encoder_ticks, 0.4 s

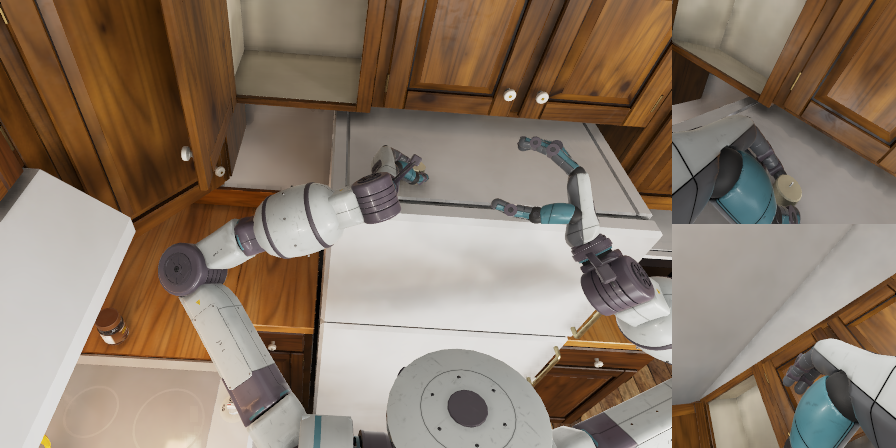R joints 131 68 -52 134 55 -51 119, 427 -124 870, 50 86 -6, 67 -34 66, 100, tips 22 -2 153, 30 119 154, 6 118 154. L joints 124 41 -61 117 64 -85 128, 636 6 693, 45 -74 -50, -86 -52 0, 18, tips 22 -31 153, 23 -83 155, 9 -56 78. Torso joints 527. Camera -206 219 1387, 68 -3 -73, 3 -100 7
3544,2821,1457,3572,2679,1467,3404,100,22,-2,153,30,119,154,6,118,154,3454,2513,1357,3383,2774,1077,3506,18,22,-31,153,23,-83,155,9,-56,78,527

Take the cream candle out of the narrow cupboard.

3545,2821,1458,3572,2680,1467,3404,101,22,-2,153,30,119,155,6,118,154,3455,2512,1357,3383,2774,1076,3507,20,22,-29,153,23,-84,155,9,-56,78,527
